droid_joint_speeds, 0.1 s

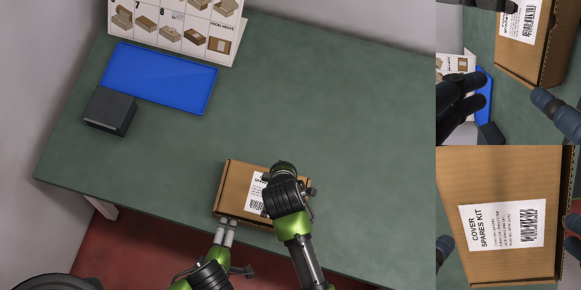R joints -30 -2 104 -21 -66 -143, 478 -27 1002, 2 6 -100, -100 7 -2, 100, tips 0 -58 145, 12 58 146, -12 58 146. L joints -48 -30 127 -11 -85 44, 352 72 1040, 82 -6 -56, -56 4 -83, 40, tips 0 29 145, 12 -28 146, -12 -28 146. Torso joints 823. Base. Camera 128 52 2218, 35 7 -94, 19 -98 0

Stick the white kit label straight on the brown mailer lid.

[0.06, 0.00, 0.05, 0.10, -0.03, -0.07, 0.28, 0.000, 0.000, 0.000, 0.000, 0.000, 0.000, 0.000, 0.000, 0.000, 0.04, -0.01, 0.00, 0.01, 0.02, -0.04, 0.69, 0.000, 0.000, 0.000, 0.000, 0.000, 0.000, 0.000, 0.000, 0.000, 0.000, 0.000, 0.000, 0.00]
